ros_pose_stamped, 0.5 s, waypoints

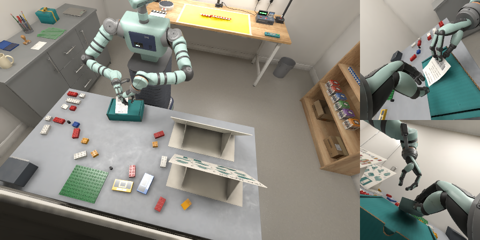R 516 -19 919, 65 53 -54, 57 13 81, 0, tips 13 35 104, 18 42 105, 4 46 105. L 562 58 948, -1 0 -100, -53 85 0, 16, tips 13 -25 104, 17 -54 105, 3 -53 105. Base. Camera 1160 461 1741, -57 -7 -82, -22 97 7
right_pose: {position: {x: 0.5164, y: -0.0193, z: 0.9192}, orientation: {x: 0.480, y: 0.736, z: 0.454, w: 0.148}}
right_gripper: {position: 0.0000}
right_thumb: {thumb_x: 0.0126, thumb_y: 0.0346, thumb_z: 0.1036}
right_index: {index_x: 0.0178, index_y: 0.0422, index_z: 0.1046}
right_middle: {middle_x: 0.0036, middle_y: 0.0458, middle_z: 0.1049}
left_pose: {position: {x: 0.5616, y: 0.0581, z: 0.9485}, orientation: {x: 0.275, y: -0.962, z: 0.000, w: 0.003}}
left_gripper: {position: 0.0157}
left_thumb: {thumb_x: 0.0129, thumb_y: -0.0252, thumb_z: 0.1043}
left_index: {index_x: 0.0175, index_y: -0.0536, index_z: 0.1052}
left_middle: {middle_x: 0.0035, middle_y: -0.0534, middle_z: 0.1055}
base: {forward: 0.0000, left: 0.0000, turn_left: 0.000}

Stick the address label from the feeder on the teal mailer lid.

right_pose: {position: {x: 0.5088, y: -0.0214, z: 0.8950}, orientation: {x: 0.489, y: 0.742, z: 0.439, w: 0.134}}
right_thumb: {thumb_x: 0.0163, thumb_y: 0.0427, thumb_z: 0.1006}
right_index: {index_x: 0.0170, index_y: 0.0351, index_z: 0.1015}
right_middle: {middle_x: 0.0037, middle_y: 0.0430, middle_z: 0.1032}
left_pose: {position: {x: 0.5640, y: 0.0024, z: 0.9069}, orientation: {x: 0.275, y: -0.961, z: 0.001, w: 0.001}}
left_gripper: {position: 0.0159}
left_index: {index_x: 0.0175, index_y: -0.0531, index_z: 0.1056}
left_middle: {middle_x: 0.0035, middle_y: -0.0533, middle_z: 0.1055}
